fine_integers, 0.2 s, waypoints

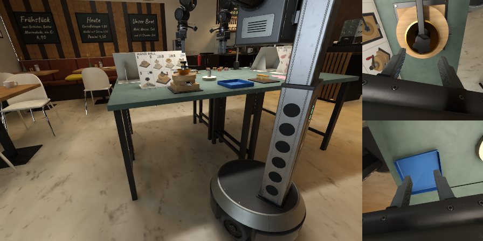R 436 -224 1031, 0 0 -100, 88 -48 0, 42. L 582 27 1043, 0 0 -100, -69 72 0, 62. Base. Camera -248 892 1049, 65 -64 -40, -71 -70 -4
43565,-22435,103138,27009,16031,38,4159,58182,2695,104344,11737,-29113,21,6171,0,0,0

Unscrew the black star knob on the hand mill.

43618,-22538,103115,26987,16146,45,4159,58182,2695,103544,11761,-29109,17,6171,-2,0,0
